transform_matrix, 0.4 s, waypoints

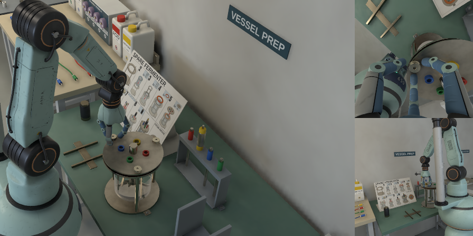R 283 83 1014, 0 0 -100, 35 -94 0, 39, tips 0 -27 147, 24 14 146, -24 14 146. Base. Camera -193 -899 2036, 46 61 -65, 83 -55 8
matrix: 0.937 0.350 -0.003 0.283 0.350 -0.937 0.001 0.083 -0.003 -0.002 -1.000 1.014; gripper: 0.039; thumb: 0.000 -0.027 0.147; index: 0.024 0.014 0.146; middle: -0.024 0.014 0.146
base: 0.000 0.000 0.000

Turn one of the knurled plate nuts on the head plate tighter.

matrix: 0.937 0.348 -0.003 0.283 0.348 -0.937 0.001 0.083 -0.003 -0.002 -1.000 1.014; gripper: 0.026; thumb: 0.000 -0.019 0.147; index: 0.018 0.011 0.146; middle: -0.018 0.011 0.146
